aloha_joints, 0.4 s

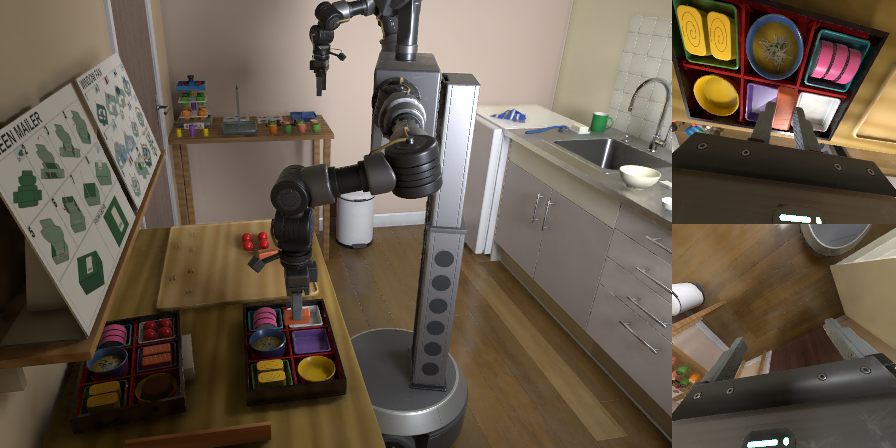R joints -9 127 12 122 -69 30 135, 364 -482 348, 0 0 -100, 0 100 0, 110. L joints 100 101 -113 102 -77 -4 -73, 258 653 96, 0 0 -100, 27 -96 0, 27. Torso joints 819. Base. Camera 79 1567 753, 9 -90 -43, -99 -11 2
[1.745, 1.755, -1.975, 1.782, -1.349, -0.078, -1.275, 0.24, -0.149, 2.213, 0.202, 2.138, -1.206, 0.532, 2.354, 1.00, 0.819, 0.000, 0.000, 0.000]

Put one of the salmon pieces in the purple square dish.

[1.530, 1.823, -1.846, 1.712, -1.258, -0.031, -1.393, 0.23, -0.154, 2.212, 0.202, 2.138, -1.204, 0.528, 2.356, 1.00, 0.820, 0.000, 0.000, 0.000]
